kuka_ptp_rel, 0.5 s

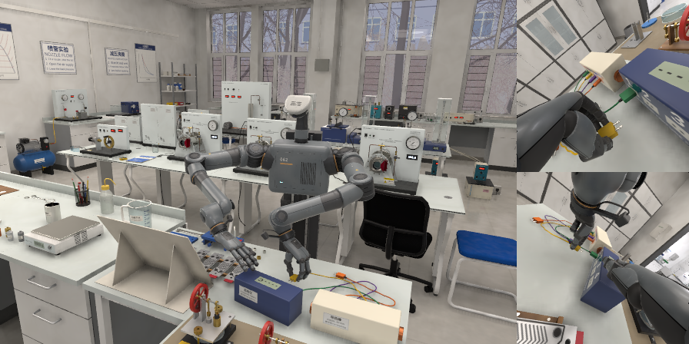R joints 55 74 -71 109 95 -27 -19, 580 -167 91, 9 14 -99, 54 82 17, 28, tips 58 103 74, 33 142 97, 6 153 101, -22 144 97. L joints 78 31 -84 81 -123 98 -47, 549 53 65, 3 -3 -100, -42 -91 1, 18, tips 16 -30 123, 25 -64 125, 6 -65 124, -13 -42 57. Torso joints 681. Base. Camera 1738 166 780, -94 -21 -26, -22 98 2

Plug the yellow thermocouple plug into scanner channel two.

R: PTP_REL {A1 0.49, A2 -1.64, A3 -0.45, A4 -0.97, A5 -1.60, A6 0.00, A7 1.48}
R: GRIP(27.9)
L: PTP_REL {A1 0.43, A2 -4.51, A3 0.05, A4 -8.26, A5 -0.50, A6 -0.77, A7 -2.12}
L: GRIP(3.3)
